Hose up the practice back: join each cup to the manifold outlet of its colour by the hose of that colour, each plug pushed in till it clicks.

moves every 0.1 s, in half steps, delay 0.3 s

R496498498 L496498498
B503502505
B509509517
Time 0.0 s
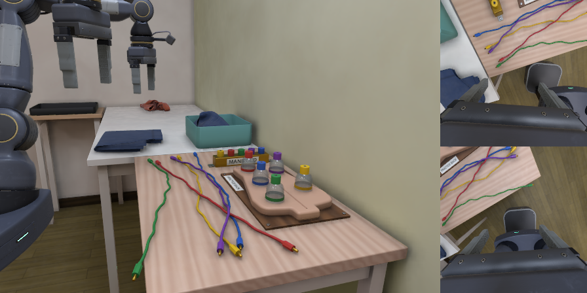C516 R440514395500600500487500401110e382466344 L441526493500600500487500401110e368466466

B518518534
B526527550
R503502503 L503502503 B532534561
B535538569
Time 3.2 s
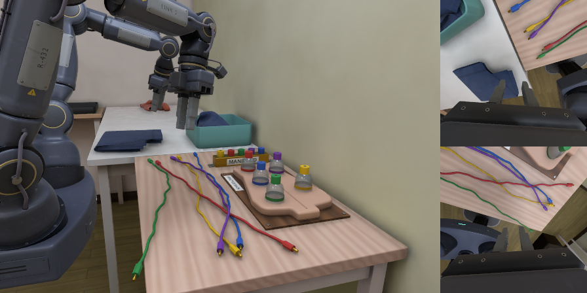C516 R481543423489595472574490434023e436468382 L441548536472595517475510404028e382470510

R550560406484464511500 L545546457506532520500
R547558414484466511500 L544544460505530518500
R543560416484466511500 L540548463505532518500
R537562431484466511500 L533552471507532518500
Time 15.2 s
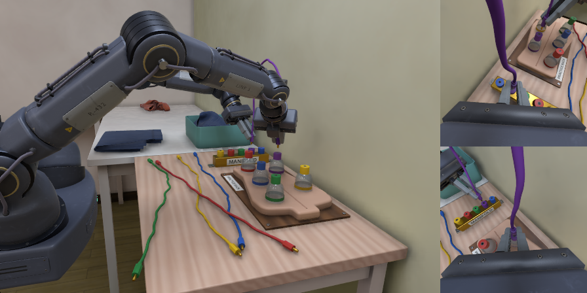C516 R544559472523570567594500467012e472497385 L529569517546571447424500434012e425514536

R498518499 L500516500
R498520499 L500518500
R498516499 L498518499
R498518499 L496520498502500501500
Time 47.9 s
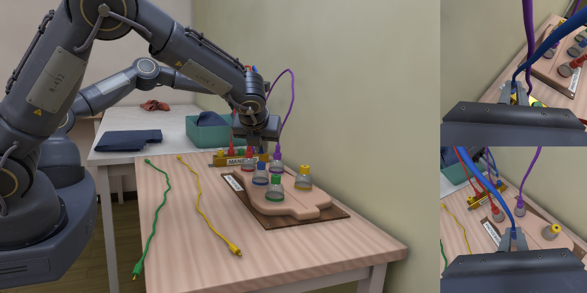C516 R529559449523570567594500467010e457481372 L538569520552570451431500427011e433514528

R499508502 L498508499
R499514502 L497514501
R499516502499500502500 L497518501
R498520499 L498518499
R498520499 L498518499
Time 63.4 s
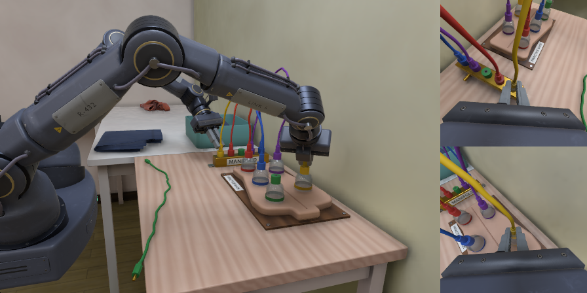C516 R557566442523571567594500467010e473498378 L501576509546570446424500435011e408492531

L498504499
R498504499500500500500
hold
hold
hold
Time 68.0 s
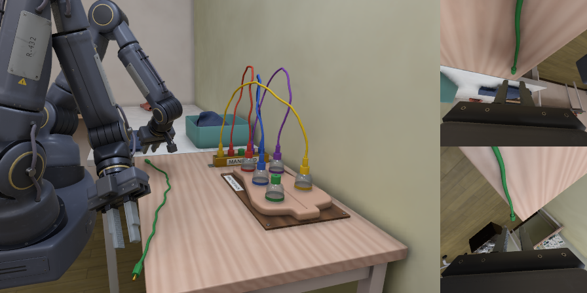C516 R460582369531569435589455494023e425466396 L437580509459571558419501441024e418475490

R515534485 L492540514
R512530488 L491534511
R508522492 L492524508
R504512495 L495514502
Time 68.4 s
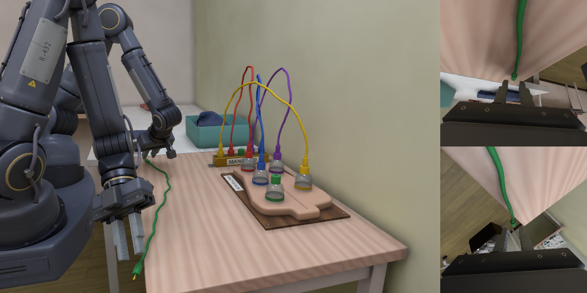C516 R463588367530568434589455494023e430470404 L436586512459571557419500441024e421477491

hold
L498502499
hold
R498498499500500500476 L498502499500500500477
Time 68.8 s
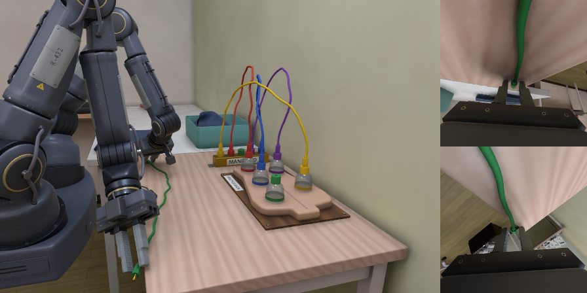C516 R465592366530568434589455494023e436474410 L435590513459570558419501441023e425480491

hold
hold
L498502499498500499500
hold
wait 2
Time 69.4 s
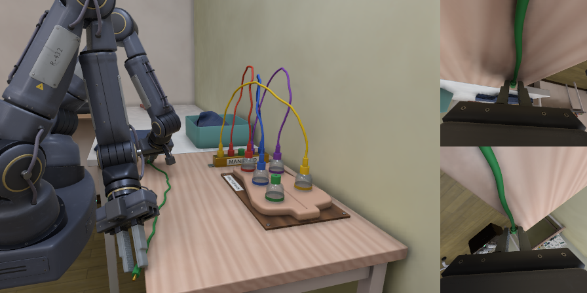C516 R464592366530568434589455494013e436474410 L435590513458570558419500441013e425480491

hold
R499492502504500500500 L500494500497500497500
R499480502509500500500 L503484499492500492500
R500462504515498500500 L503464497487500490500
R505448509522498501500 L509448495481500487500
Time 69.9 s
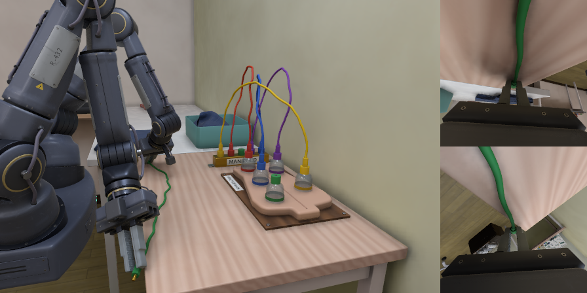C516 R464592366530568434589455494012e436474410 L435590513458570557419500441011e425480491

R517436516528498501500 L521434498477500483500
R528428521531498503500 L534426502474500480500
R541426527534496502500 L547424508472500479500
R552426532532496501500 L556428512472502479500
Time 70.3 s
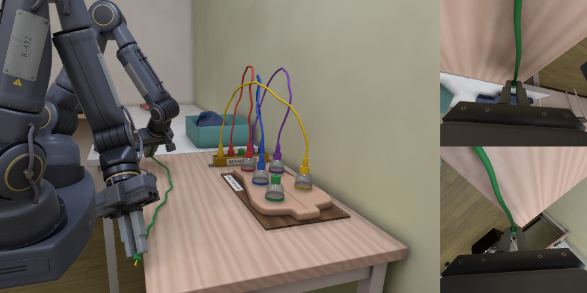C516 R466584367530576443589456489012e428466391 L437583513464579549419500441011e416474495

R559426535532496501500 L563428515470502478500
R560426537534498502500 L563428517470500478500
R559426535534498502500 L561430516472500479500
R559426535532496501500 L563432517472500479500
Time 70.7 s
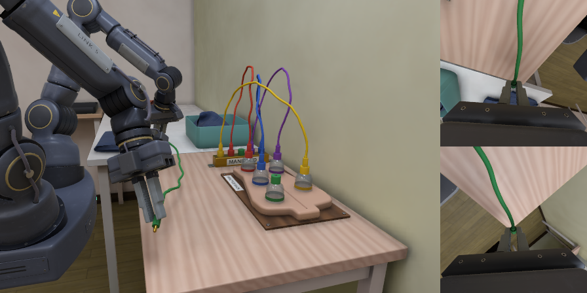C516 R475569373530588463590461481012e414465357 L447568514477592532419500442011e399469501

R561430536535496500500 L565434516470500478500
R563438541535496500500 L568440515470500478500
R566454549535496500500 L573458513472502479500
R571466558534496502500 L581472514472502479500
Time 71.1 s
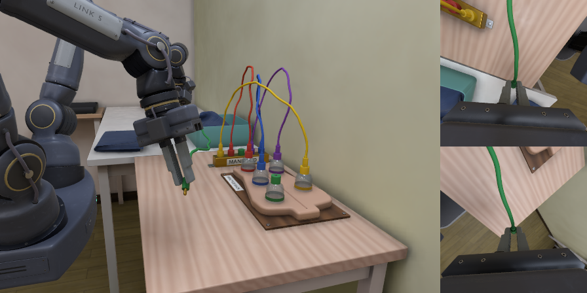C516 R487554380529595486591468475012e410467349 L460554517491599512419500442011e392468504

R576482566534498502500 L588490513470500478500
R578492572535498500500 L594502511470500478500
R580500577535496500500 L596512510470500478500
R580502577537496501500e576512566 L598518511471500476500
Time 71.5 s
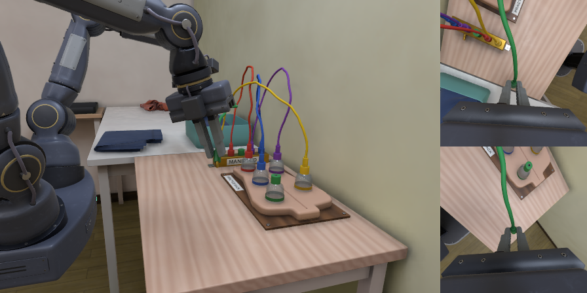C516 R501545391528596510592476470012e414465356 L476546520505600492418499443011e397471508

R581508575537496501500 L595528512471500476500
R578514567535498500500 L590538509472500479500
R567522560532498501500 L582548503472500479500
R556528556532498501500 L573554493472500479500
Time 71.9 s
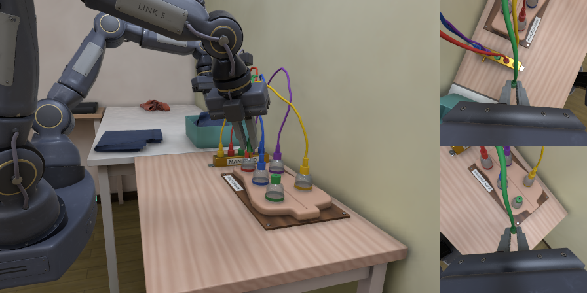C516 R518545406526591533593485467012e428466371 L496549522520594471418500443011e410479514

R536534547532498501500 L557552479474500480500
R521538538530498500500 L544548465476500481500
R508538527526498501500 L529544460479498484500e515532515
R501534518522498501500 L517536466483498488500
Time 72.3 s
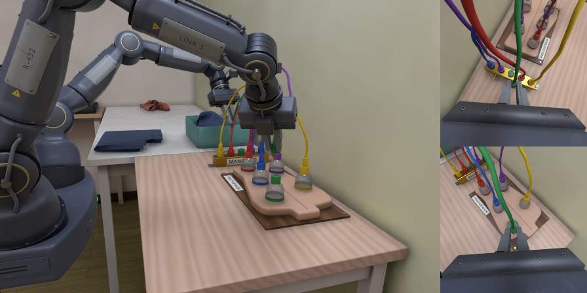C516 R532550418525581553594493466012e444472377 L513559522532582453418500443011e421493522

R498524510513498501500 L508522477490500493500
R498516505 L504514486
R497506503502500501500
hold
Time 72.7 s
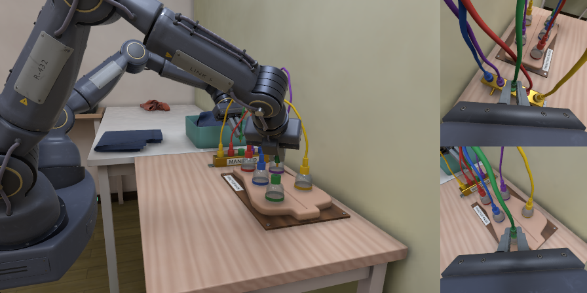C516 R535557423524572565594499467012e452477374 L519567516539572443418500443011e424500526

hold
hold
hold
hold
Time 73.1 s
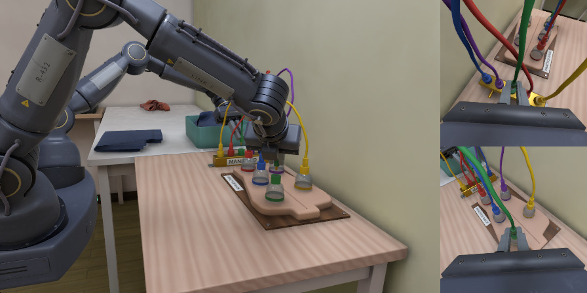C516 R535560424524570567594500467012e454479373 L519569515540571442418500443011e425501527

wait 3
R498502499 L498504499
R497506501 L498510499
R499512502498500499500 L500516500
R499516502 L500518500
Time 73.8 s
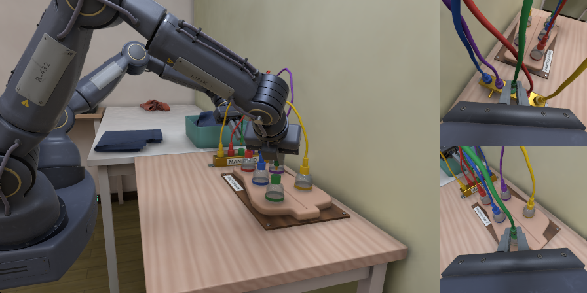C516 R535560424523570567594500467012e454478373 L519569515540571442418500443011e425501527

R499518502 L500518500
R498518499499500502500 L498518499
R498520499 L496520498
R498526499497500501500 L496528498504500502500
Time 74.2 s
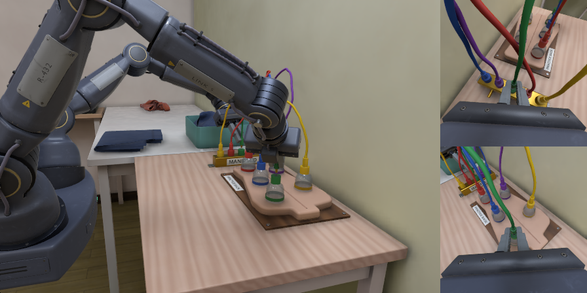C516 R535562424524571567594500467012e455479374 L520572515540571442418500443011e426503527

R498534499495500502500e515510515 L498536499
R498536499 L498538499505500504500
R498542499494500504500 L498544499504500506500
R498546499 L498546499
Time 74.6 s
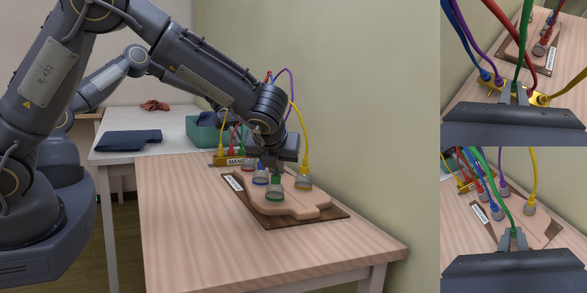C516 R535564424524570567594500467012e456480374 L519574515541570442418501443011e426504528

L498548499
R498534499 L498536499
R498520499494498504500 L498524499504500506500
R498508499497498503500 L498510499501500503500
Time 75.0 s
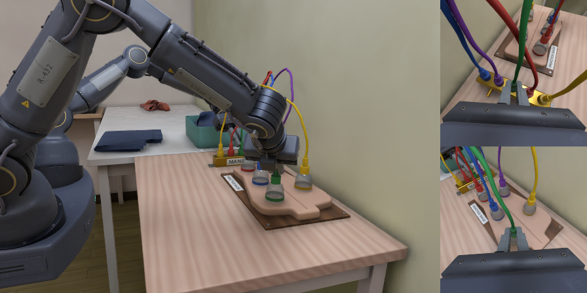C516 R535565424525570567594499466012e457481375 L519575515542570442418502443011e426505528

R498500499 L498502499
R498496499497500503500 L498498499
R498494499 L499496497
hold
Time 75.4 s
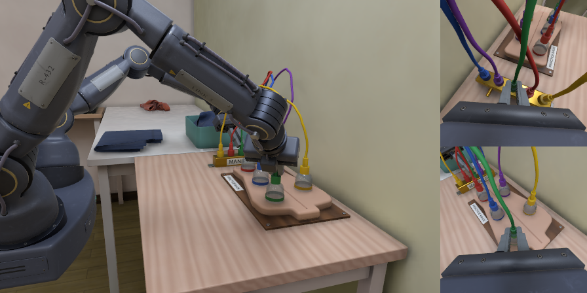C516 R535566424524570567594499467012e457481374 L519576515541570441418501443011e426505529

hold
hold
hold
hold
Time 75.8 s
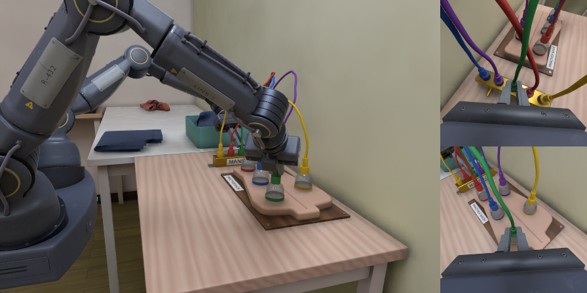C516 R535566424523571566594500467012e456481375 L519576515541570442418500443011e426504528

hold
R498498499 L498500499
R498502499503500499510 L498504499500500500510
R498504499503500499508
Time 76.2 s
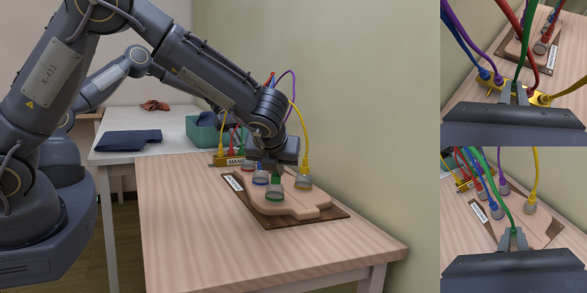C516 R535566424523571566594500467012e456480375 L519576515541571442418500443011e426504528

hold
hold
L498502499
hold
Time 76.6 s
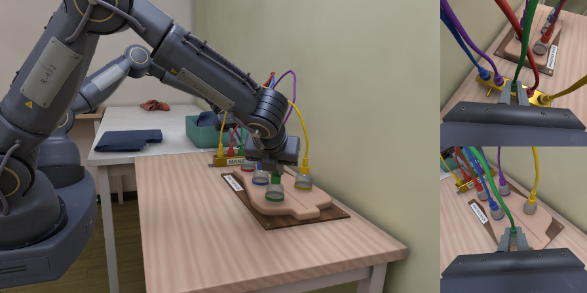C516 R535566424524571567594500467012e457480374 L519576515541571442418500443011e426504528

hold
R498496499 L498496499
R497492497 L497492501
R496490489 L492490508
R491488481 L486488516
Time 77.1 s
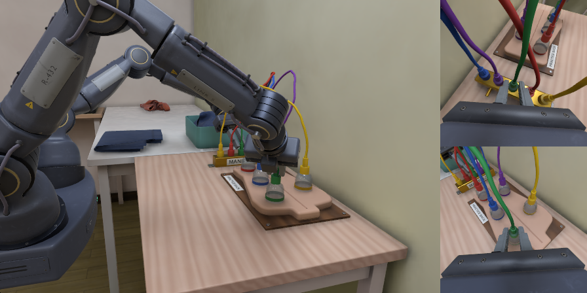C516 R535567424523571567594500467020e457481374 L519577515541571442418500443021e426504528

R487478466 L479480528
R484466456500500500529 L473466536500500500529
R487448450 L472446538
R489434451 L472430538
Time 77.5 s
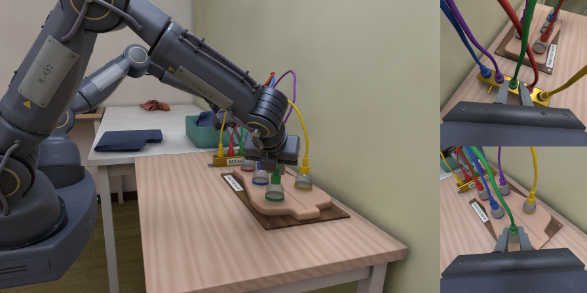C516 R534565423523571567594500467020e456480373 L518575516541571442418500443021e425503529

R490428448 L469428541
R487438446 L466440542
R491458452 L470458537
R493474466 L478474525
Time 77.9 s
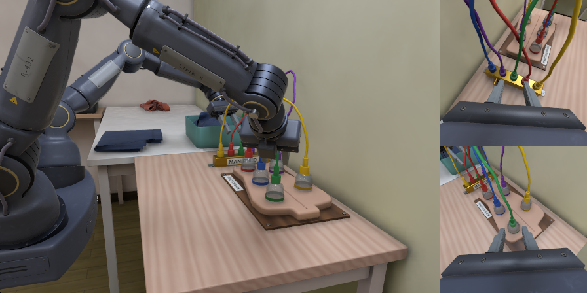C516 R531553412524571567594500467043e449476369 L513563525541571442418500443048e420500530

R497488483 L488486512
hold
hold
hold
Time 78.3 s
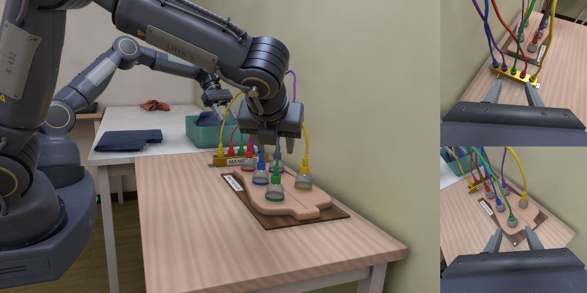C516 R530546404523571567594500467049e444473365 L508556532541571442418500443050e416497531

hold
hold
hold
hold
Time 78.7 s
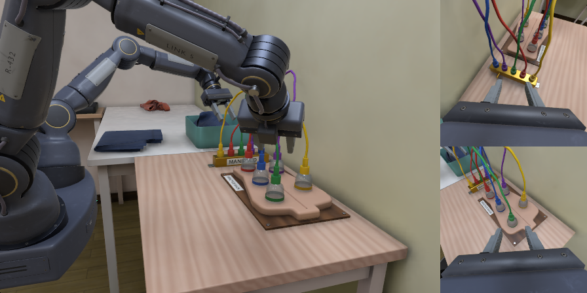C516 R530546404523571567594500467049e444473364 L507555532541571442418500443050e415497531

hold
hold
hold
hold
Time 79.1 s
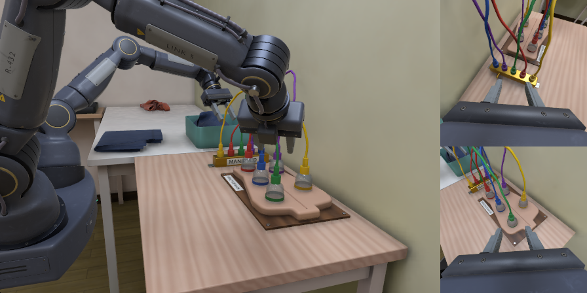C516 R530546404523571567594500467049e444473364 L507555532540571442418500443050e415497531

done
